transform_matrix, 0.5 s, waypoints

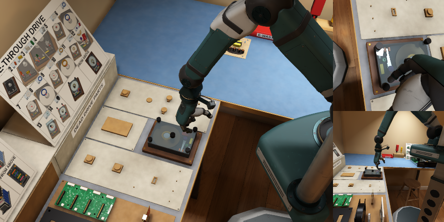R 368 259 86, 2 -60 -80, -3 80 -60, 48, tips 15 4 124, 15 90 126, 7 44 74. Base. Camera -340 606 1145, 59 -19 -79, -31 -95 0
matrix: -1.000 -0.026 0.018 0.368 -0.031 0.798 -0.602 0.259 0.001 -0.603 -0.798 0.086; gripper: 0.048; thumb: 0.015 0.004 0.124; index: 0.015 0.090 0.126; middle: 0.007 0.044 0.074
base: 0.000 0.000 0.000

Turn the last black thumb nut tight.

matrix: -0.381 -0.738 0.557 0.380 -0.925 0.305 -0.228 0.265 -0.001 -0.602 -0.799 0.086; thumb: 0.015 0.003 0.124; middle: 0.007 0.044 0.073
base: 0.000 0.000 -0.001
